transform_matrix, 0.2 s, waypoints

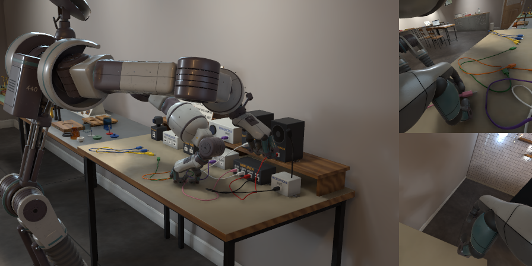R 579 -513 1037, 25 0 -97, -1 -100 0, 20, tips 24 30 133, 25 86 135, 9 54 93. L 564 -48 799, 23 29 -93, 77 -64 0, 14, tips 25 -34 133, 26 -82 135, 9 -54 93. Base. Camera -589 -1731 1571, 57 78 -26, 81 -59 0
right matrix: 0.967 -0.009 0.254 0.579 -0.008 -1.000 -0.004 -0.513 0.254 0.002 -0.967 1.037; gripper: 0.020; thumb: 0.024 0.030 0.133; index: 0.025 0.086 0.135; middle: 0.009 0.054 0.093
left matrix: 0.592 0.771 0.234 0.564 0.717 -0.636 0.286 -0.048 0.369 -0.001 -0.929 0.799; gripper: 0.014; thumb: 0.025 -0.034 0.133; index: 0.026 -0.082 0.135; middle: 0.009 -0.054 0.093
base: 0.000 0.000 0.000

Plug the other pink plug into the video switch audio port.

right matrix: 0.967 -0.009 0.254 0.579 -0.009 -1.000 -0.004 -0.513 0.254 0.002 -0.967 1.037; middle: 0.009 0.054 0.092
left matrix: 0.592 0.771 0.233 0.564 0.716 -0.636 0.287 -0.048 0.369 -0.004 -0.929 0.799; gripper: 0.009; thumb: 0.024 -0.038 0.133; index: 0.026 -0.078 0.135; middle: 0.009 -0.055 0.093
